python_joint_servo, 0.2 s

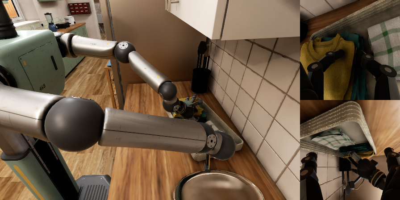R joints 94 23 -130 51 -12 53 -17, 738 -112 1013, 8 71 -70, -99 11 0, 126, tips 0 -75 145, 23 102 129, 0 74 147, -23 103 129. L joints 88 -5 -121 50 -67 -35 -127, 773 115 975, 65 45 -61, 9 -85 -52, 20, tips 0 20 145, 23 -101 130, 0 -18 147, -23 -102 130. Torso joints 820. Base. Camera 547 -572 1524, -3 84 -55, 100 0 -4
right.servo_j([1.636, 0.404, -2.260, 0.888, -0.205, 0.923, -0.302])
right.gripper.move(0.126)
right.move_thumb(0.000, -0.075, 0.145)
right.move_index(0.023, 0.102, 0.129)
right.move_middle(0.000, 0.074, 0.147)
right.move_ring(-0.023, 0.103, 0.129)
left.servo_j([1.527, -0.088, -2.119, 0.866, -1.175, -0.605, -2.214])
left.gripper.move(0.020)
left.move_thumb(0.000, 0.020, 0.145)
left.move_index(0.023, -0.101, 0.130)
left.move_middle(0.000, -0.018, 0.147)
left.move_ring(-0.023, -0.102, 0.130)
torso.move(0.820)
base.move(0.000, 0.000, 0.000)

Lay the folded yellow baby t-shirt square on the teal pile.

right.move_middle(0.000, 0.073, 0.146)
left.servo_j([1.536, -0.062, -2.102, 0.891, -1.164, -0.592, -2.203])
left.gripper.move(0.001)
left.move_thumb(0.000, 0.010, 0.142)
left.move_index(0.023, -0.098, 0.133)
left.move_middle(0.000, -0.003, 0.141)
left.move_ring(-0.023, -0.098, 0.133)
